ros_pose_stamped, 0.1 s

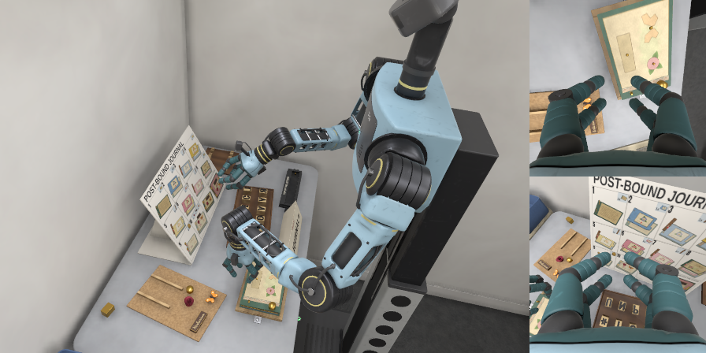R 483 -82 269, 71 27 -65, 36 -93 0, 16, tips 19 -16 131, 19 16 131, -19 16 131, -19 -16 131. L 362 128 106, -13 -3 -99, -96 25 12, 34, tips 18 25 131, 19 -25 131, -19 -25 131, -19 25 131. Base. Camera 254 830 1083, 9 -76 -64, -98 -19 9
right_pose: {position: {x: 0.4826, y: -0.0818, z: 0.2687}, orientation: {x: -0.893, y: -0.165, z: -0.412, w: 0.074}}
right_gripper: {position: 0.0164}
right_thumb: {thumb_x: 0.0186, thumb_y: -0.0163, thumb_z: 0.1311}
right_index: {index_x: 0.0186, index_y: 0.0163, index_z: 0.1313}
right_middle: {middle_x: -0.0186, middle_y: 0.0162, middle_z: 0.1308}
right_ring: {ring_x: -0.0186, ring_y: -0.0163, ring_z: 0.1313}
left_pose: {position: {x: 0.3623, y: 0.1280, z: 0.1055}, orientation: {x: 0.611, y: -0.788, z: -0.028, w: 0.063}}
left_gripper: {position: 0.0336}
left_thumb: {thumb_x: 0.0184, thumb_y: 0.0247, thumb_z: 0.1315}
left_index: {index_x: 0.0186, index_y: -0.0251, index_z: 0.1310}
left_middle: {middle_x: -0.0186, middle_y: -0.0248, middle_z: 0.1310}
left_ring: {ring_x: -0.0186, ring_y: 0.0252, ring_z: 0.1313}
base: {forward: 0.0000, left: 0.0000, turn_left: 0.000}

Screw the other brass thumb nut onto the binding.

right_pose: {position: {x: 0.4828, y: -0.0817, z: 0.2686}, orientation: {x: -0.893, y: -0.165, z: -0.412, w: 0.074}}
right_thumb: {thumb_x: 0.0186, thumb_y: -0.0165, thumb_z: 0.1312}
right_index: {index_x: 0.0186, index_y: 0.0162, index_z: 0.1313}
right_middle: {middle_x: -0.0186, middle_y: 0.0163, middle_z: 0.1316}
left_pose: {position: {x: 0.3824, y: 0.1245, z: 0.1000}, orientation: {x: 0.789, y: -0.612, z: -0.039, w: 0.026}}
left_gripper: {position: 0.0335}
left_thumb: {thumb_x: 0.0184, thumb_y: 0.0253, thumb_z: 0.1312}
left_index: {index_x: 0.0186, index_y: -0.0259, index_z: 0.1307}
left_middle: {middle_x: -0.0186, middle_y: -0.0244, middle_z: 0.1310}
left_ring: {ring_x: -0.0186, ring_y: 0.0253, ring_z: 0.1317}
base: {forward: -0.0001, left: 0.0001, turn_left: 0.000}
